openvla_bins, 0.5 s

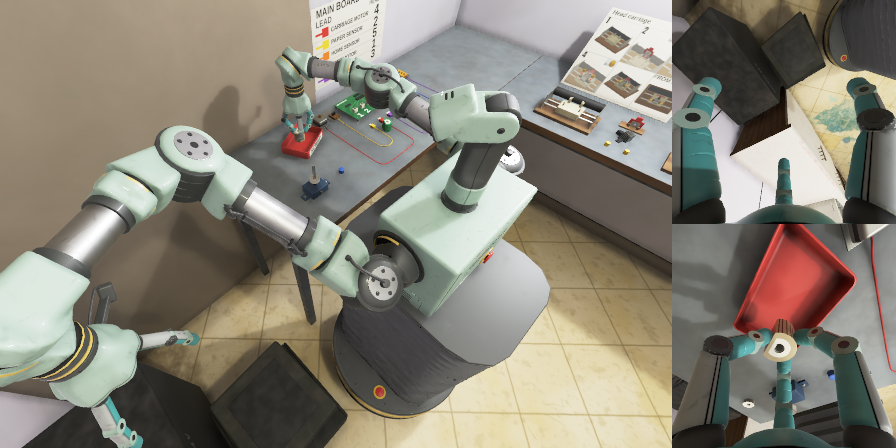R -127 -328 1098, 2 59 81, 95 23 -19, 29, tips 0 -23 146, 18 11 145, -20 11 146. L -292 231 464, 1 58 81, 73 -56 39, 142, tips 0 82 147, 71 -41 147, -71 -41 147. Base. Camera 787, -1 -58 -81

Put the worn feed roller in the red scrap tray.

128 128 128 129 127 129 26 128 127 128 130 129 129 126 129 129 128 128 128 128 128 128 255 128 128 128 128 128 128 128 128 128 128 128 128
